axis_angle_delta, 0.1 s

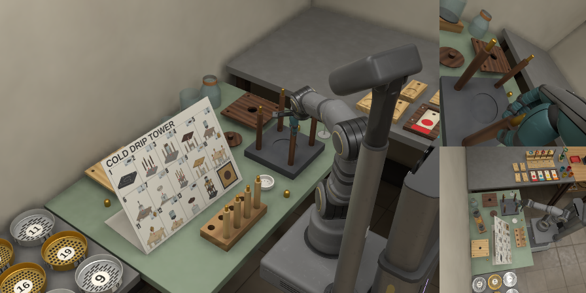R 325 -209 171, -1 1 -100, 54 -84 -1, 13, tips 13 26 104, 21 52 105, 6 52 105. Base. Camera -352 1017 1237, 48 -61 -63, -79 -62 -1

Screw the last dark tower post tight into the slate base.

position: 0.0 0.0 0.0; rotation: 0.00 0.00 -1.00 31.3; gripper: 0.0; thumb: 0.2 1.2 -0.4; index: -0.2 -0.8 -0.2; middle: -0.1 -0.6 -0.2
base: 0.0 0.0 0.0
